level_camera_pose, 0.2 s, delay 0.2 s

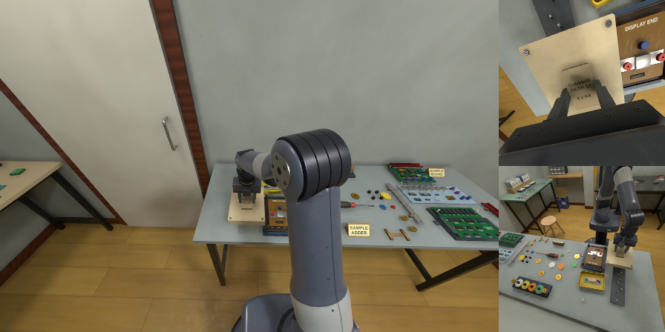R -9 581 462, 0 100 1, 100 0 -3, 47. Base. Camera 1504, 0 64 77, 100 0 0
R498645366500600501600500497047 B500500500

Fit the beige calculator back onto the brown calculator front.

R525645366500600501600500497038
